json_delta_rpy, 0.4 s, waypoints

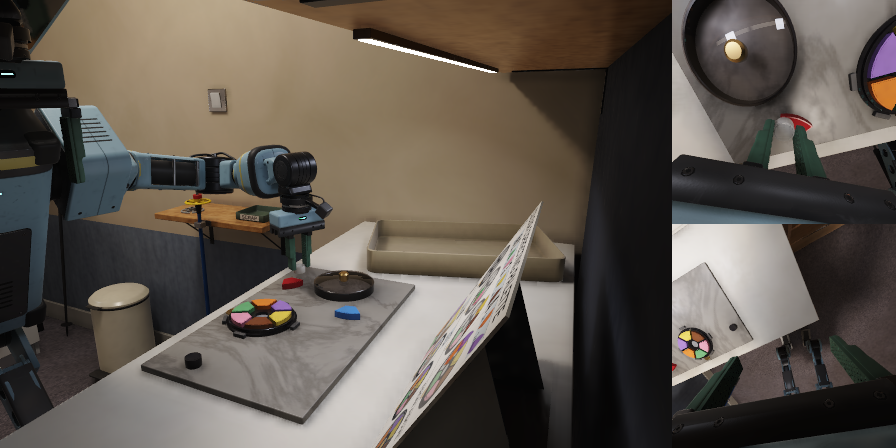R 463 27 1119, 0 0 -100, 0 -100 0, 110. L 357 563 847, 1 1 -100, -30 -95 -1, 25. Base. Camera 1040 -140 1200, -61 75 -26, 78 63 -1

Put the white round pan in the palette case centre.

{"right": {"position": {"x": 0.1, "y": -0.1, "z": -0.1}}, "left": {"position": {"x": 44.5, "y": -122.9, "z": 5.5}, "rotation": {"roll": -0.2, "pitch": 0.0, "yaw": 0.0}, "grip": 0.19}, "base": {"forward": -0.3, "left": 0.1, "turn_left": 0.0}}
